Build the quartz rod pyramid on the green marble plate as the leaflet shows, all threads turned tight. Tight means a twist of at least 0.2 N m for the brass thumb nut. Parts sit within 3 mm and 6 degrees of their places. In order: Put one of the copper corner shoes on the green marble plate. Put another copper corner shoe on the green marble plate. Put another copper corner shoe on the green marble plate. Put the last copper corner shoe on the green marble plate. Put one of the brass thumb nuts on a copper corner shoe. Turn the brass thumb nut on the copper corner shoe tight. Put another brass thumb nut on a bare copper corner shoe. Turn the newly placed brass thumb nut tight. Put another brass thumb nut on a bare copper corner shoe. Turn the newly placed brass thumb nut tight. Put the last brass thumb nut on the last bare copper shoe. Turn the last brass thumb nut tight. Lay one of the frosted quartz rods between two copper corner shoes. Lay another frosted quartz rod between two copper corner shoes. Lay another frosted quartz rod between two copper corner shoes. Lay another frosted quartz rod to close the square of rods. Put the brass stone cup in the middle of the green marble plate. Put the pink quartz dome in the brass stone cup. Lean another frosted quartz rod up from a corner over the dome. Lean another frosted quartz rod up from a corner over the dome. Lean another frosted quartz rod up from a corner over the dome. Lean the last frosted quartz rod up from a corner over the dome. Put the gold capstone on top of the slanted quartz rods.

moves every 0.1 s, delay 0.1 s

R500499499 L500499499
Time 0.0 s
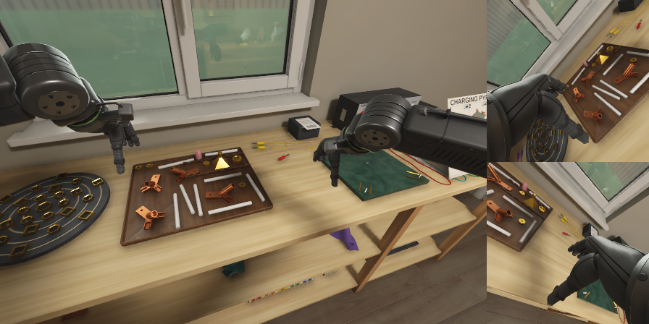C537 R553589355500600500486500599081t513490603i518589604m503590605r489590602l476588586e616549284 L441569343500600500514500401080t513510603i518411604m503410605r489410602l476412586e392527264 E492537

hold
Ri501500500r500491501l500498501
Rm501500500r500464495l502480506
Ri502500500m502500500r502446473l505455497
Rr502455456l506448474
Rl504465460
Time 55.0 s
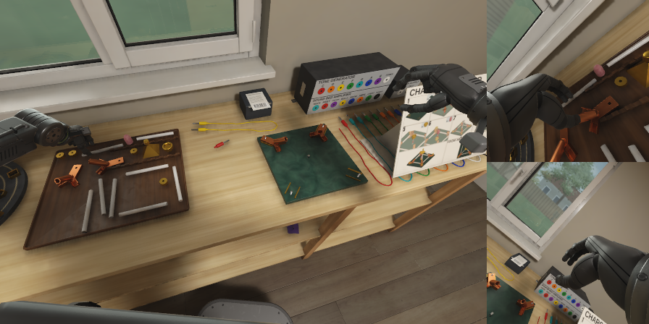C553 R582569340477577560473436572028t513519605i520559605m505560605r492534555l482533550e632556230 L376635364500600499539499408033t513484604i520438605m505437605r492466555l482467550e381566271 E504552

L501508499
L501517499
L501523499
L501525499
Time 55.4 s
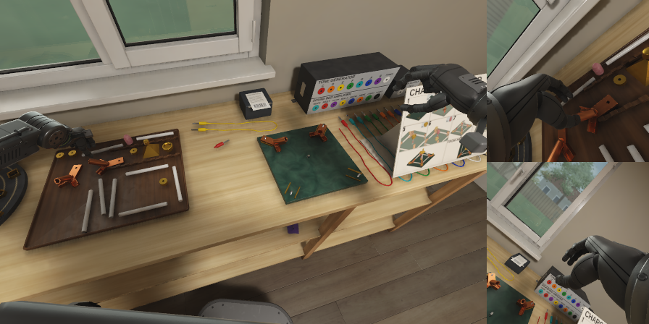C553 R582569340477577560473436572028t513519605i520559605m505560605r492534555l482533550e632556230 L376638364500600499539499408033t513484604i520438605m505437605r492466555l482467550e381566272 E504552

L501522498501500500500
L501516499
L501511499
hold
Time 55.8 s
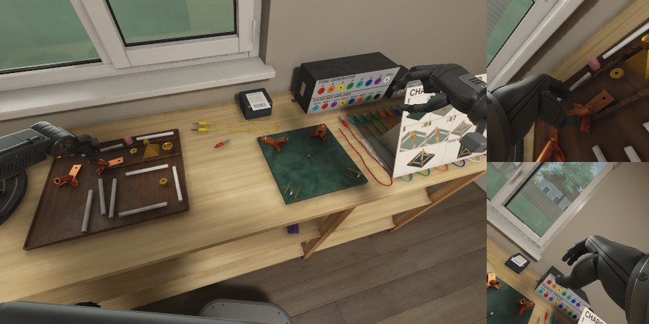C553 R582569340477577560473436572028t513519605i520559605m505560605r492534555l482533550e632556230 L377645364500600500539500408033t513484604i520438605m505437605r492466555l482467550e383569273 E504552

hold
hold
hold
L500503498500499500500
L500507497
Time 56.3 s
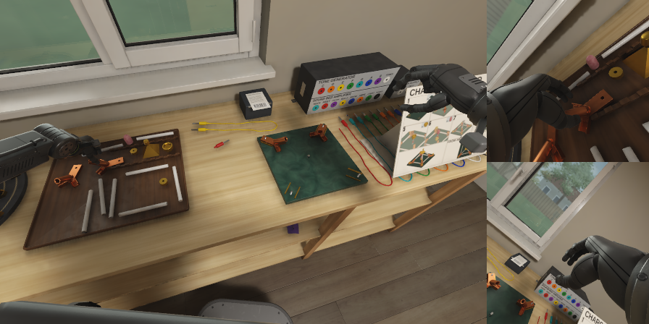C553 R582569340477577560473436572028t513519605i520559605m505560605r492534555l482533550e632556230 L377646364500600500539500408033t513484604i520438605m505437605r492466555l482467550e383570274 E504552

L500513497
L500517497500499500500
L501516498
L501514499
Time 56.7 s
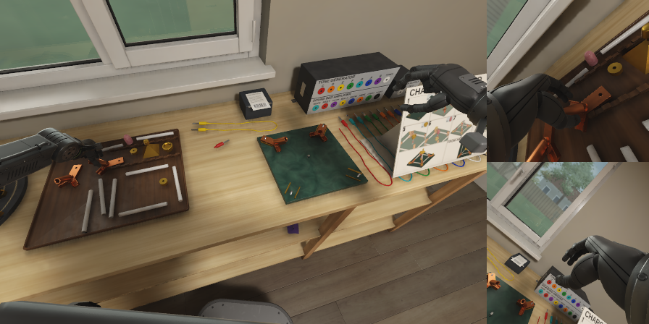C553 R582569340477577560473436572028t513519605i520559605m505560605r492534555l482533550e632556230 L376650363500600500540500408033t513484604i520438605m505437605r492466555l482467550e384571275 E504552

L501508499
L500504499
hold
L500503499
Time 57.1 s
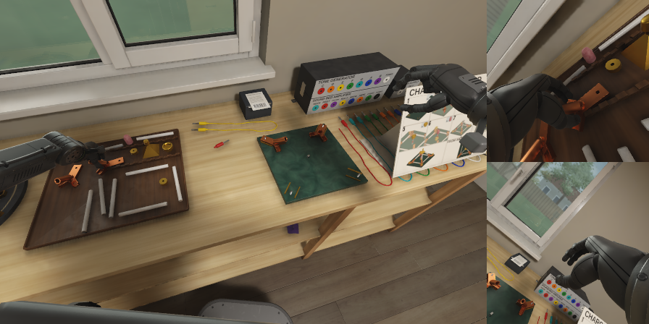C553 R582569340477576560473436572028t513519605i520559605m505560605r492534555l482533550e632556230 L376652364500600500540500408033t513484604i520438605m505437605r492466554l482467550e384573276 E504552

hold
Lt500495500i500506500m500506500
Lt500489500i500511500m500511500
Lt500488500i500512500m500512500
Lt500496500i500502500m500503500
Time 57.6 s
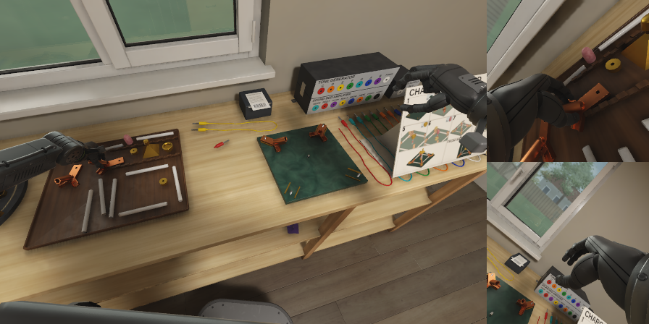C553 R582569340477577560473436572028t513519605i520559605m505560605r492534555l482533550e632556230 L376652364500600500540500408020t513477604i520445606m505444605r492466554l482467550e384573276 E504552

Lt500496499i500502499m500501499r500500501l501500499
Lt501492497i499503498m500503498r500499498l501500498
Lt501489496i499505498r500500498
Lt501490497r500500498l501500498
Lt501489497i499505499m499505498r500500498l501500498
Lr500500498
L500502501r500500498l500500498
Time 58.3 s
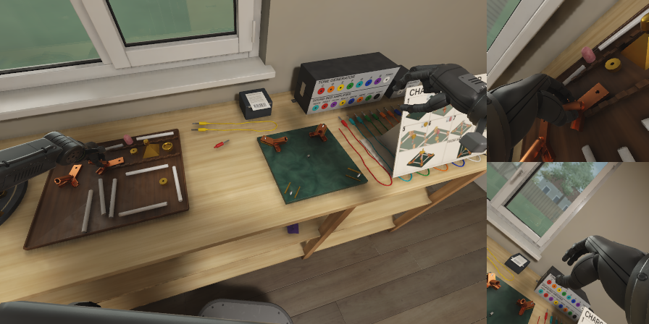C553 R582569340477577560473436572028t513519605i520559605m505560605r492534555l482533550e632556230 L377653364500600500540500408014t513475604i519448605m505448605r492465551l483467547e385573276 E504552

L500501506m500504499r500500498l500500498
L500501512i500504499r500500498
L501501517
L501501516t501489497r500499498l500499498
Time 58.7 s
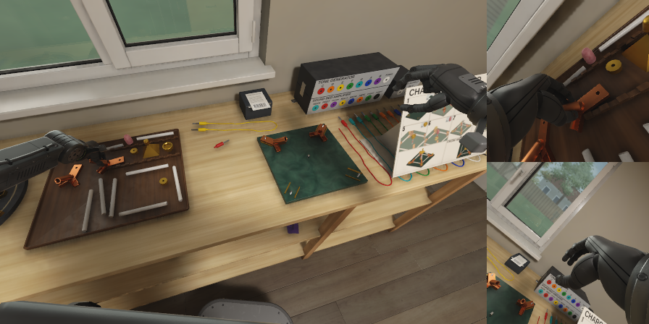C553 R582569340477576560473436572028t513519605i520559605m505560605r492534555l482533550e632556231 L377653366500600500540500409014t512475604i519449605m505448605r492465549l483467545e385574278 E504552

L501501511
Lt501494499i500501500m500502500r500500499l500500499
Lt501500500i500499500m499500500r500501501l500500501
Lt501501500i500499500m500499500
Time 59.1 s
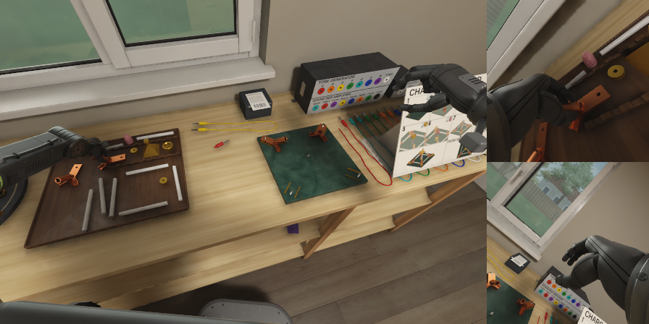C553 R582569340477577560473436572028t513519605i520559605m505560605r492534555l482533550e632556230 L377653369500600500540500408014t511476604i520449605m505448605r492465547l482467544e388575280 E504552

L500501500t501502500i500498500m500498500l500500501
Lt500502500i500497500m500497500
Lt500502500i500497500m500497500
Lt500508500i500490500m500491500r500500502l500500501
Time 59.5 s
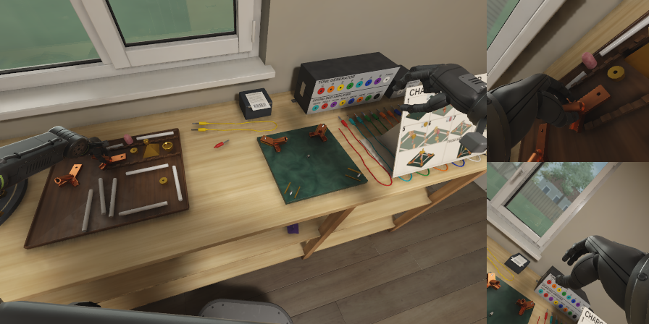C553 R582569340477577560473436572028t513519605i520559605m505560605r492534555l482533550e632556230 L377653369500600500540500408019t512478604i520447605m505446605r492466548l482467545e388575281 E504552

Lt501508500i500490500m500491500r500500506
Lr499500507l500499503
Lm500496500l500500503
Lt500501500r499500505
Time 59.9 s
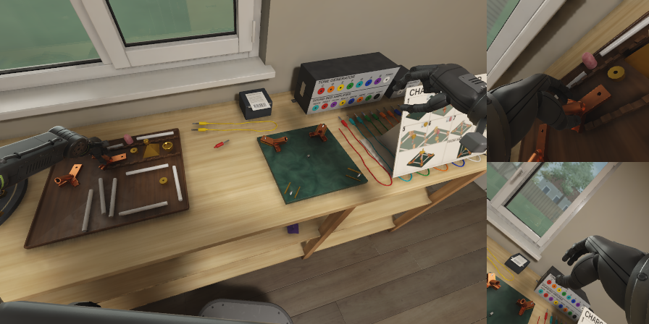C553 R582569340477576560473436572028t513519605i520559605m505560605r492534555l482533550e632556230 L377653369500600500540500408036t513486604i520437605m505437605r492466552l482466547e388575281 E504552

Lr500500506
Li500499500l500500501
Lr500500506l500500501
L502501500r500499505
L506500502l501500501
L511499504
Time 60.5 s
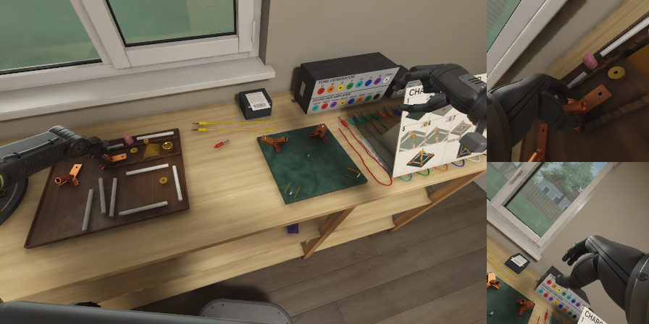C553 R582569340477576560473436572028t513519605i520559605m505560605r492534555l482533550e632556231 L377652370500600500540500409038t513486604i520435605m505435605r491467556l481467549e388575281 E504552

L515499506
L514499505
L510499503
hold
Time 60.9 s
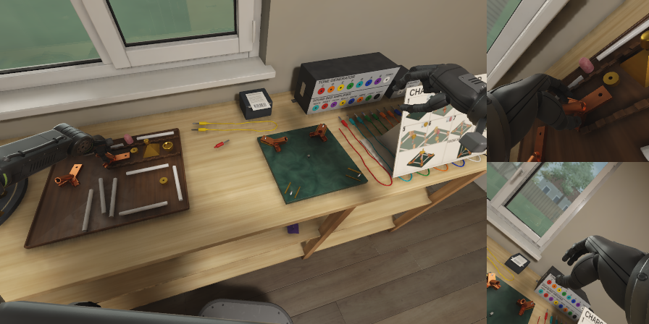C553 R582569340477577560473436572028t513519605i520559605m505560605r492534555l482533550e632556230 L381651371500600500541500409038t513486604i520435605m505435605r492466558l482467550e389575282 E504552

hold
hold
Lr500500498
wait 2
L504500500500503500500r500500498
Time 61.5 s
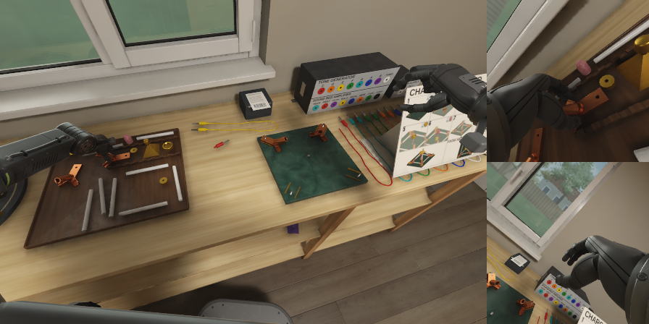C553 R582569340477577560473436572028t513519605i520559605m505560605r492534555l482533550e632555230 L382652371500600500540500409038t513486604i520435605m505435605r492466558l482467550e389575282 E504552

L507500501500505500500
L511499502500508500500
L511500502501508500500r500501499
L509506501
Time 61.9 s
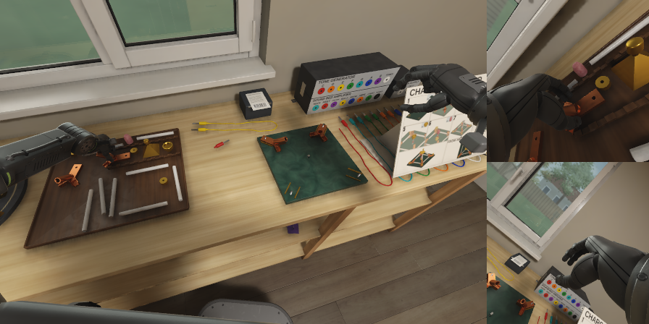C553 R582569340477577560473436572028t513519605i520559605m505560605r492534555l482533550e632556230 L384652372500600500535500406038t513486604i520435605m505435605r492466557l482467550e389575282 E504552

L505512500500504500500e506504506
L502515500e508505508
L500513499t500497500i500502500m501503500
L500509499t500495500i500504500m501505500
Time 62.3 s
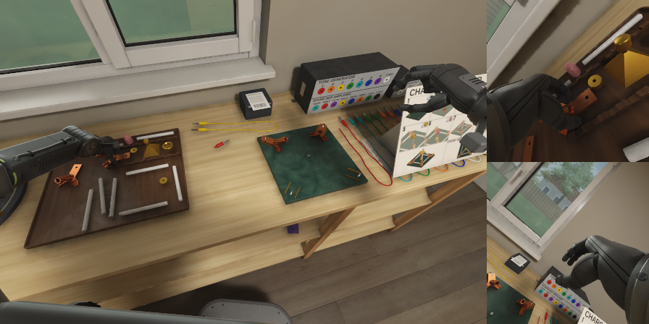C553 R582569340477577560473436572028t513519605i520559605m505560605r492534555l482533550e632556230 L385655372500600500531500405038t513486604i520435605m505435605r492466556l482467550e390576283 E504552

L499507498
L499505498t500496500i500504500m500505500
Lt500496500i500504500m500505500
Lm500505500
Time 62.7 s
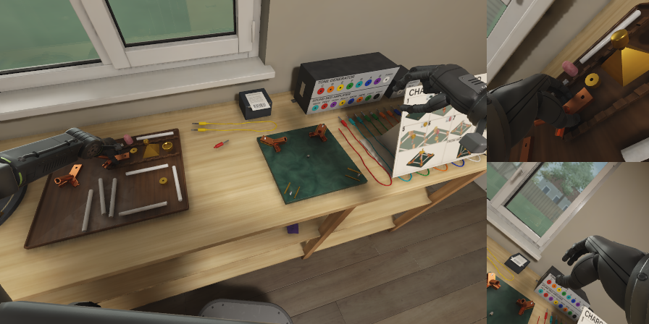C553 R582569340477576560473436572028t513519605i520559605m505560605r492534555l482533550e632556230 L385657372499600500531500405028t513481604i520440605m506441605r492467556l483467549e391577284 E504552

Lt500496500i500503501m500501500
Lt500499500i500499501m500501500
Lt501489497i499504499m499506497r500499498
Lt502478493i499510497m499512495r500500497l500500498
L499501498t503471489i498514495m499515493
L499496498t503473490r500500497
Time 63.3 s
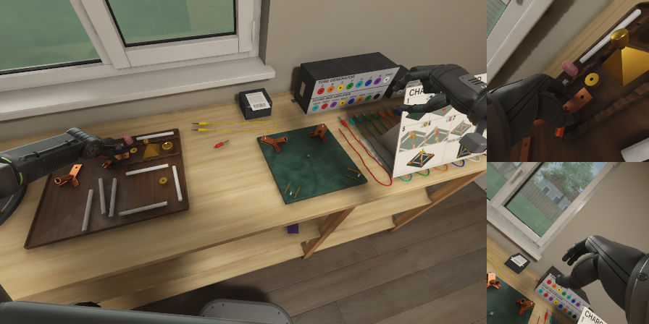C553 R582569340477577560473436572028t513519605i520559605m505560605r492534555l482533550e632556230 L385657372499600500531500405023t513479604i520442605m505443605r492466555l483467549e391577284 E504552

L499491498t503472489i499514496m499515494l500500498
L499483498r500500498
L500478499t502475491i499512497m500513496r500500498l500500498
L501481499t502472489i498513496m500515494r500500498l500500498
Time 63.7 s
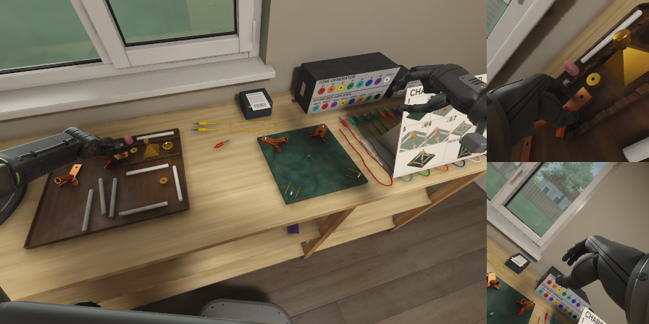C553 R582569339477577560473436572028t513519605i520559605m505560605r492534555l482533550e632555230 L385656372500600500531500405022t513478604i520443605m505444605r492466552l482466546e391576283 E504552

Li498514496r500500498
L500493499r500500498l500499498
Lr500499498
hold
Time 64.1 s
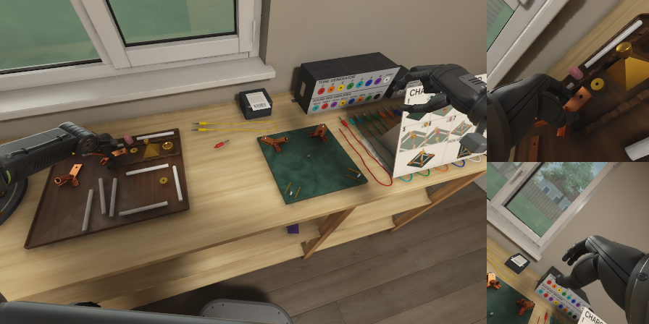C553 R582569339477577560473436572028t513519605i520559605m505560605r492534555l482533550e632555230 L385651372500600500531500405022t512478604i520443605m505443606r492467549l482466544e389574282 E504552

hold
L506494498500501500500
L513491496501504500500
L525488494501509500500r500499499
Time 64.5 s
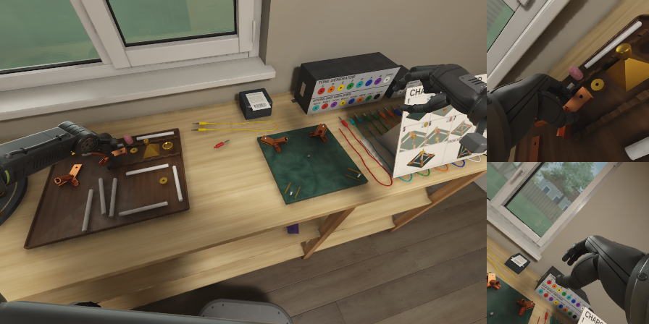C553 R582569339477577560473436572028t513519605i520559605m505560605r492534555l482533550e632555230 L386651372500600500531500405022t512478604i520443605m505443606r492466548l482465543e389574282 E504552

L537488491501516499500
L551489488501522499500
L562490486501527499500
L568492484501531499500e497494498
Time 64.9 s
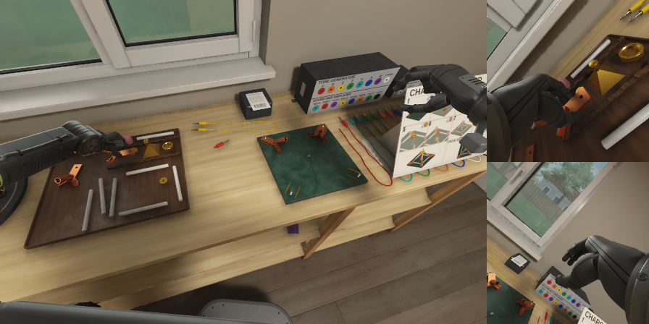C553 R582569339477577560473436572028t513519605i520559605m505560605r492534555l482533550e632555230 L397648370501600501514501401022t512478604i520443605m505443606r492465547l482465543e387572279 E504552

L571493484502532499500
L572494483502533499500
L573494483502533499500
L573495483502533499500
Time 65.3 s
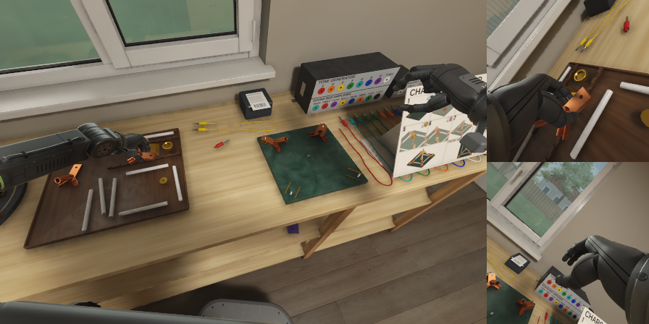C553 R582569339477577560473436572028t513519605i520559605m505560605r492534555l482533550e632555230 L419646365502600502481503402022t512478604i520443605m505443606r492465547l482465543e386571279 E504552

L574496483502533500500
L573496484502533500500e514501519
L574497483502533500500e517501522
L573497483502533500500e520503524
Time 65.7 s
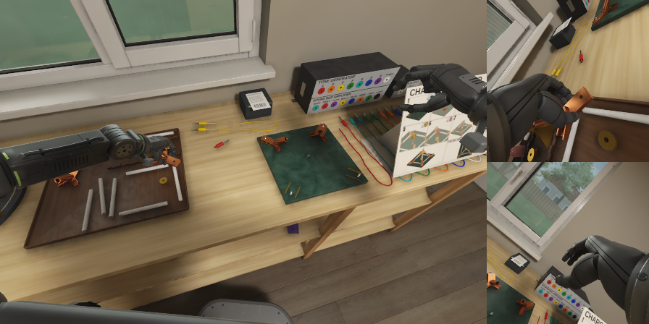C553 R582569339477577560473436572028t513519605i520559605m505560605r492534555l482533550e632556230 L441645361502600504448504414022t512478604i520443605m505443606r492465547l482465543e389571282 E504552

L573498483502533500500e523503526
L573498483503532500500e527505528
L572498483503532500500
L572498484503532500500
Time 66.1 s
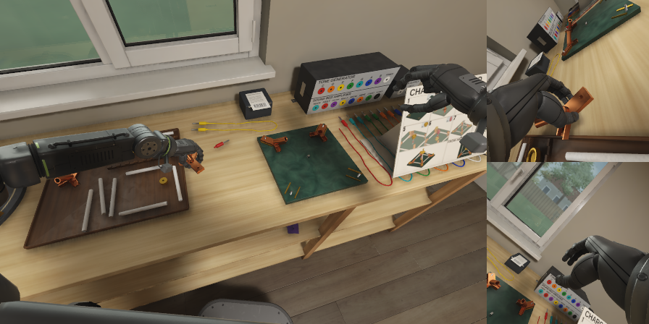C553 R582569339477577560473436572028t513519605i520559605m505560605r492534555l482533550e632555230 L463645356503600505422506437022t512478604i520443605m505443606r492465547l482465543e395572290 E504552

L572498484503533500500
L572499483503533500500
L572499483503532501500
L572499483503532501500e551514526
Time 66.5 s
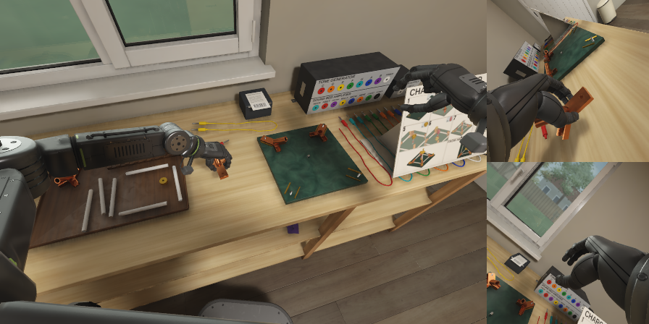C553 R582569339477577560473436572028t513519605i520559605m505560605r492534555l482533550e632555230 L486645351505600506405507468022t512478604i520443605m505443606r492465547l482465543e406575298 E504552

L572499483503532501500e556513525
L571499483503532501500e559512522
L571500483504532501500e564512519
L571500483504532501500e570512516
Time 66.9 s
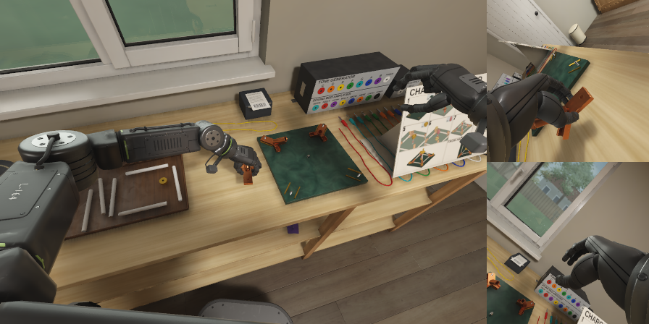C553 R582569339477577560473436572028t513519605i520559605m505560605r492534555l482533550e632555229 L508645347505600507400505502022t512478604i520443605m505443606r492465547l482465543e422579306 E504552

L571501483504532501500e574511511
L566501484503530501500e575509506
L559501486503527501500
L548501488503521501500
